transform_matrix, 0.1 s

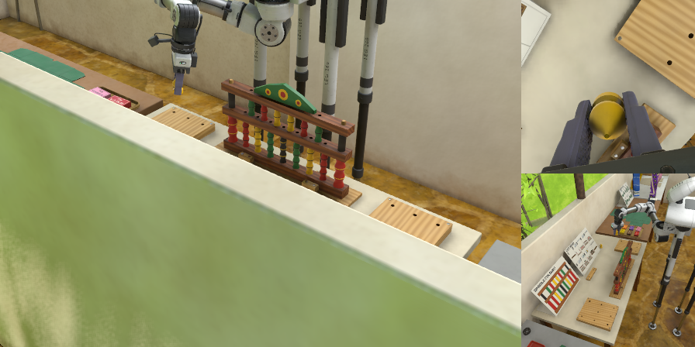R 656 -34 272, 14 -12 -98, -67 -75 0, 28. Base. Camera 1834 1236 1139, -64 -52 -57, -63 78 0
matrix: 0.733 -0.666 0.139 0.656 -0.655 -0.746 -0.119 -0.034 0.183 -0.004 -0.983 0.272; gripper: 0.028
base: 0.000 0.000 0.000

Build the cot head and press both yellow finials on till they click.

matrix: 0.678 -0.726 0.119 0.613 -0.714 -0.688 -0.128 -0.009 0.175 0.002 -0.985 0.305; gripper: 0.000
